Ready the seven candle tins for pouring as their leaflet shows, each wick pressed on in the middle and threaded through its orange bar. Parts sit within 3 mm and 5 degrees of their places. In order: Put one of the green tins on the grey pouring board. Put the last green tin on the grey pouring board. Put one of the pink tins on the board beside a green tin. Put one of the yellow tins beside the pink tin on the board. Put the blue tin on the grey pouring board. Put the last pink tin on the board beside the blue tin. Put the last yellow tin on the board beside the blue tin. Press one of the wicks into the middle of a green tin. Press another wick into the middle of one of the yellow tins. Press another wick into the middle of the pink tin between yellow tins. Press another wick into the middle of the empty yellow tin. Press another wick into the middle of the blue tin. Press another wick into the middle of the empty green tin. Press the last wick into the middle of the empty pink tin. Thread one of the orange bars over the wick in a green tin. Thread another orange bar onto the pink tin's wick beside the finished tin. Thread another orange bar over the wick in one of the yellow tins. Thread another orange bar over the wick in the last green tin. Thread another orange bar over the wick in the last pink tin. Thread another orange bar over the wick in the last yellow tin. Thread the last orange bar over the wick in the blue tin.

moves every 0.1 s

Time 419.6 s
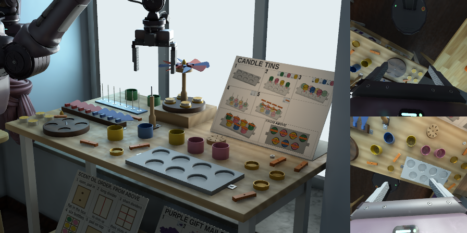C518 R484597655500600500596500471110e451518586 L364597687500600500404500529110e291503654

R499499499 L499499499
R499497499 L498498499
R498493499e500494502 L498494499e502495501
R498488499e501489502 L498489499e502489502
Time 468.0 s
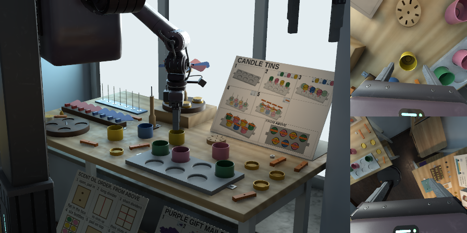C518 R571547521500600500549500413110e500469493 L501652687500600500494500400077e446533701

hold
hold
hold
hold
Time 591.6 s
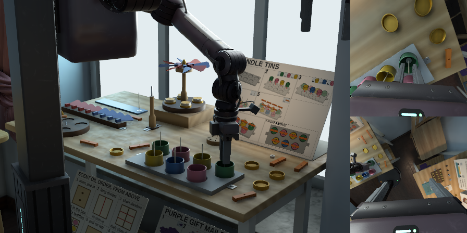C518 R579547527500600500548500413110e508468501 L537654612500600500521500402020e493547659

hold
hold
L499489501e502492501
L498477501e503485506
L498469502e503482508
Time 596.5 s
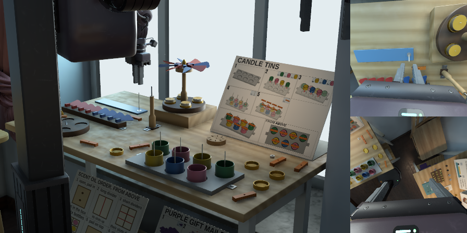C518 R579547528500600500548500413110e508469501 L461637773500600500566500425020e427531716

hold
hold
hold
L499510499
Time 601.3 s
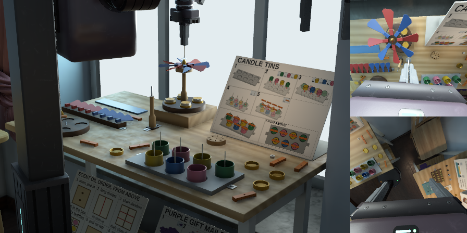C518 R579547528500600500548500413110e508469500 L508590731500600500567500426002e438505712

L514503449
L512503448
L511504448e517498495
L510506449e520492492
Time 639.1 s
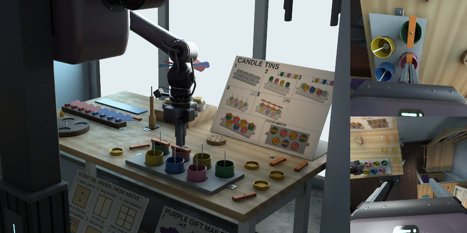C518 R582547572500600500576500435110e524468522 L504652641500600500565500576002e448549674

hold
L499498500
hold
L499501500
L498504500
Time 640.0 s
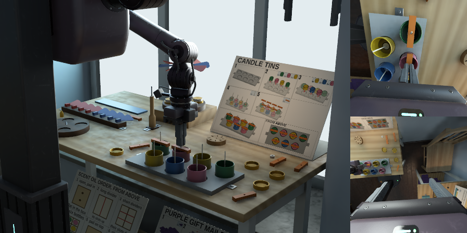C518 R582547572500600500576500435110e524468522 L504652641500600500565500576002e448549674

hold
hold
hold
L498499499
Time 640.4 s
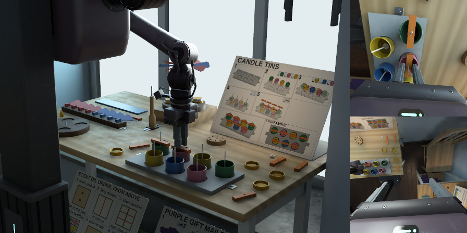C518 R582547572500600500576500435110e524468522 L504653641500600500565500576020e448549674

hold
hold
hold
L499489500
L499479500500500500506
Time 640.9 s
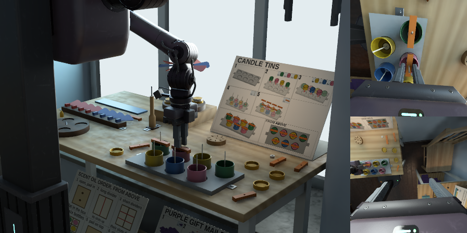C518 R582547572500600500576500435110e524468522 L504652640500600500565500576020e448548674

L498472501500501500500
L497472504500502500500
L496479512500503500500
L494489521500505500500
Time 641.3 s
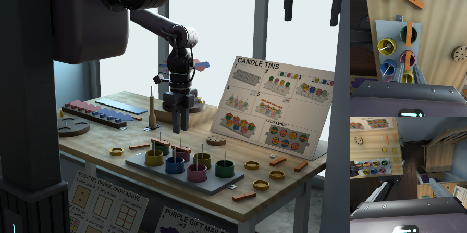C518 R582547572500600500576500435110e524468522 L504641643500600500567500574026e446543678

L493502530500506500500
L492512533500507500500
L494513527500506500500e494499505
L496510518500504500500
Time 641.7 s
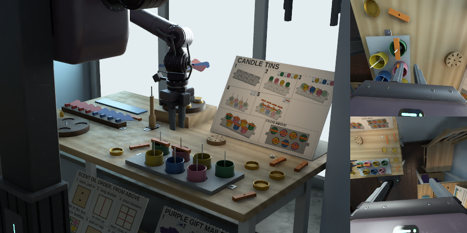C518 R582547572500600500576500435110e524468522 L501644656500600500574500567026e441541683

L498505508
hold
L498499499
hold
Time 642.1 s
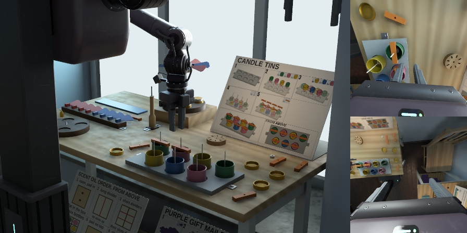C518 R582547572500600500576500435110e524468522 L501645658500600500575500566026e441542683

hold
B501500495
B504500485
B507501474
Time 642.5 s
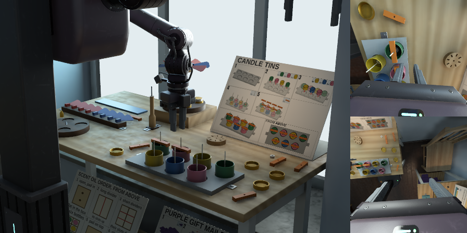C518 R582547570500600500574500433110e523468521 L503645657500600500577500564026e443542683

B509501464
B511501455
B514502447
B516502440
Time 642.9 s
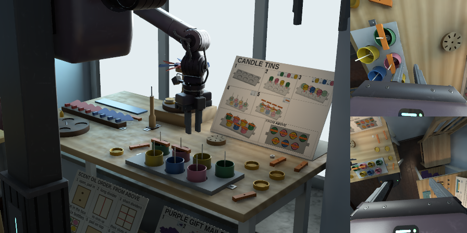C518 R583547553500600500565500424110e518468512 L516645650500600500585500553026e461542684

B517501433
B518501428
B519502425
B520502423
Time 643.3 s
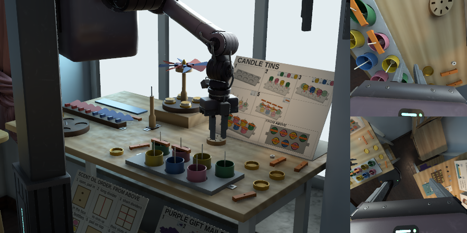C518 R580547526500600500547500412110e507468500 L536645636500600500594500534026e489542681

B520501423
B519501424
B518502426
B518502430
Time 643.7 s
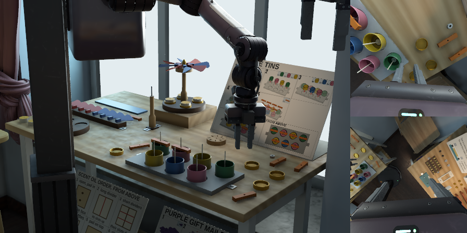C518 R569547498500600500524500403110e493468491 L553646615500600500599500511026e518542671

B517501436
B515501442
B512501450
B510501458
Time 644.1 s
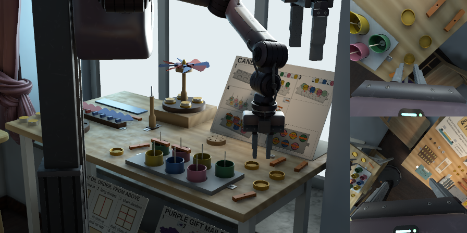C518 R557547479500600500506500400110e481468485 L562646597500600500600500492026e538542658

B508501468
B506501478
B503501488
hold
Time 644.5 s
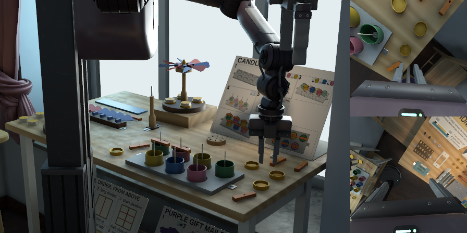C518 R551547472500600500499500400110e475468484 L565645589500600501599500485026e545542652

hold
hold
hold
hold
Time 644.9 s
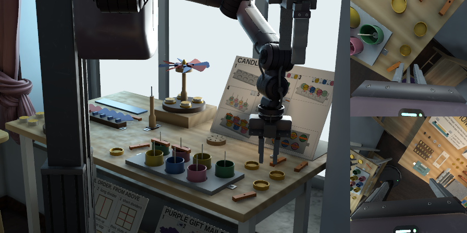C518 R551547472500600500499500400110e475468484 L565645590500600500599500485026e545542652

L507500509500503500500
L516501518500506500500
L525503528500508500500
L532504535500511500500
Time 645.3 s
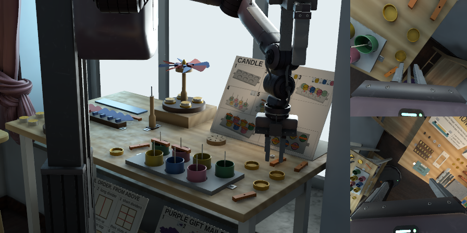C518 R551547472500600500499500400110e476468484 L571646597500600501597500477026e545540655

L535504539499513500500
L535505541499513500500
L532507542500513500500
L530509542500513499500
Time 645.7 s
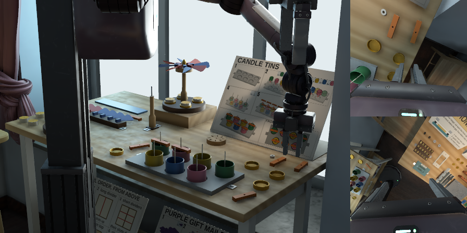C518 R551547473500600500499500400110e475468484 L585649612499600500592501460026e545539660

L527513541500512499500
L522516538500511500500
L514515527500509500500
L508512517500506499500
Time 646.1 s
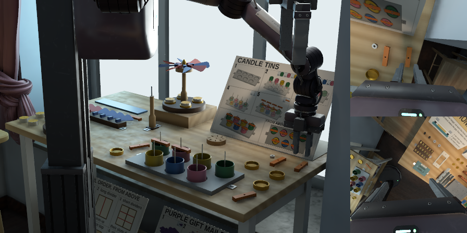C518 R551547472500600500499500400110e475468484 L597656630499600500583501444026e544542659

L502507508
hold
hold
hold
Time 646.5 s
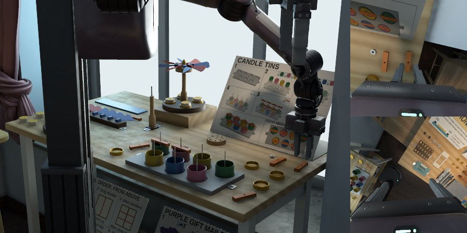C518 R551547472500600500499500400110e475468484 L598658632500600500581500442026e544543659

L498510502
L498520502
L497520501
L498514500
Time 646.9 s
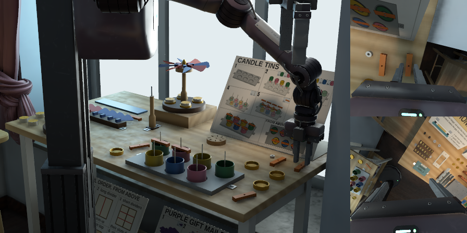C518 R551547472500600500499500400110e475468484 L598664632500600500581500442026e543549655

L498507500
hold
L499499502
L498499502499500500486
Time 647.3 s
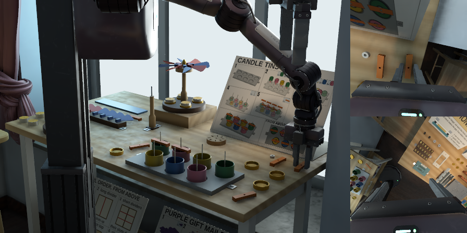C518 R551547472500600500499500400110e475468484 L598667632500600500581500442026e542550653

hold
hold
hold
hold
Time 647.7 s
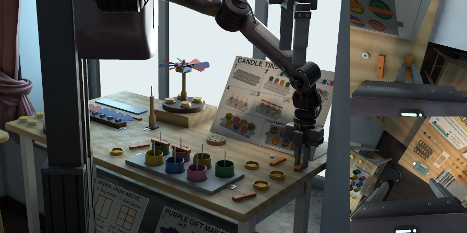C518 R551547472500600500499500400110e475468484 L598667632500600499581500442016e542550654

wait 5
L498499501
hold
hold
L497489502500502500500
L496478504500505500500
L492471510500510500500
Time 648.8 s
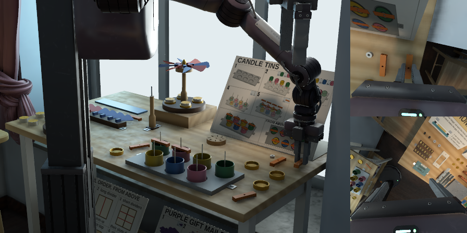C518 R551547472500600500499500400110e475468484 L598663632500600500580500440016e543546658

L485468517500515500500
L480469522500518500500
L475472526500519500500
L472476527500519501500
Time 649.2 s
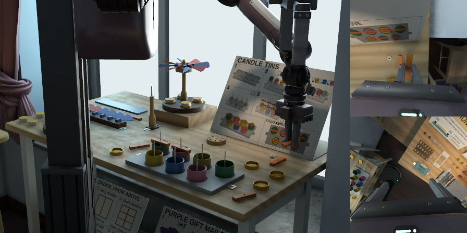C518 R551547472500600500499500400110e475468484 L591650640501600500563500423016e541532676

L470479526500518501500e483484537
L468482524500518501500e481488535
Re504500500 L465484522500518501500e480487532
L461486516500519500500e478495531
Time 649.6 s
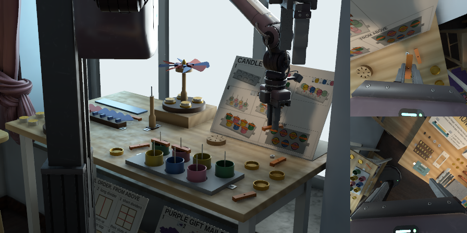C518 R551547472500600500499500400110e476468484 L576640652500600500536500407016e532525692

L458489510500519500500e475504530
L457491503500518500500e478504523
L457494497500518501500
L458495490500518501500
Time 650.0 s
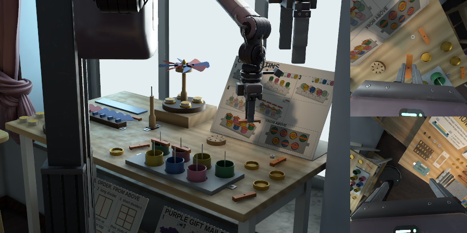C518 R551547473500600500499500400110e476468484 L557636653500600500507500400016e522525704

L459496484500518500500
L461495480500518500500
L462495478500518500500
L463496476500519500500e512499489
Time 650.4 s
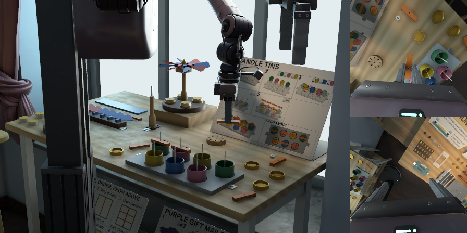C518 R551547472500600500499500400110e476468484 L540634644500600500479500402016e521525705

L463497475500519501500
L464500474500518501500
L465505475499518500500
L469512477499517500500
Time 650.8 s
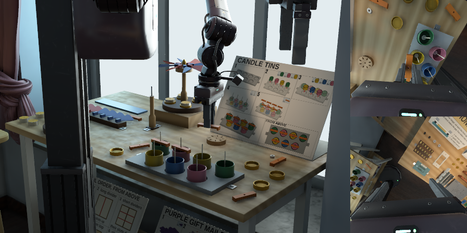C518 R551547472500600500499500400110e476469484 L524635633500600500452500412016e529528697

L474517481500516500500
L482517487500512500500e509521483
L489514493499508500500e499520495
L494508498499504500500e498510500
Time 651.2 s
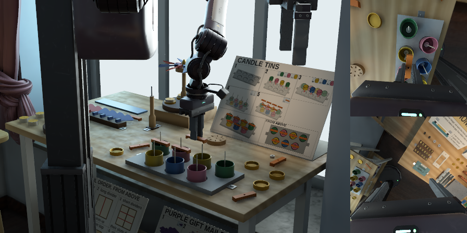C518 R551547472500600500499500400110e476469484 L516642626500600500436500423016e533537689

Le499502501
hold
hold
hold
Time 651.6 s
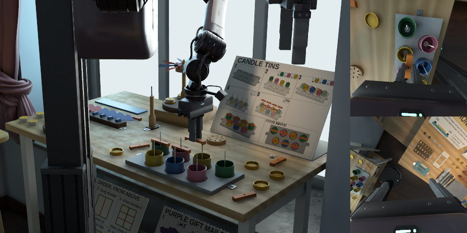C518 R551547472500600500499500400110e476468484 L515643626500600500435500424016e533537690

hold
L500500501
L500500501
L500500501
hold
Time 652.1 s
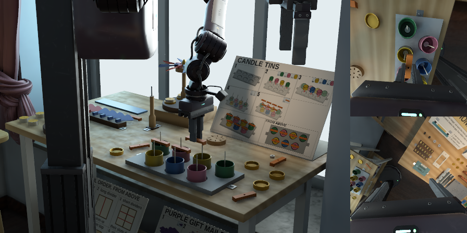C518 R551547472500600500499500400110e476468484 L516643626500600500435500424016e533537690

hold
L505499501
L511499501
L511501501
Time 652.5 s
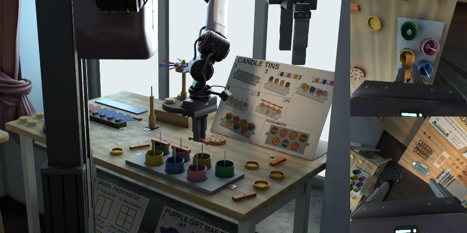C518 R551547472500600500499500400110e476468484 L518643626500600500435500424016e533536690

L508504501
L503504501
L500504501
L499504501
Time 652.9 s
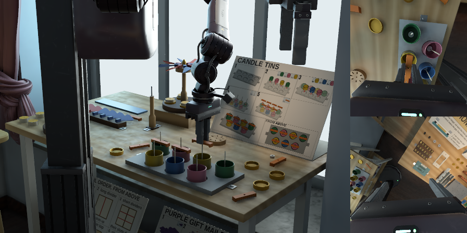C518 R551547472500600500499500400110e476468484 L521645626500600500435500424016e533537690

L499505501
L499505501
L498505501
L499503501
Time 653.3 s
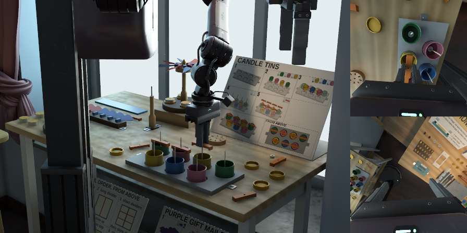C518 R551547472500600500499500400110e476468484 L521647626500600500435500424016e533538689

L499501501
hold
hold
L499505501
L499512501
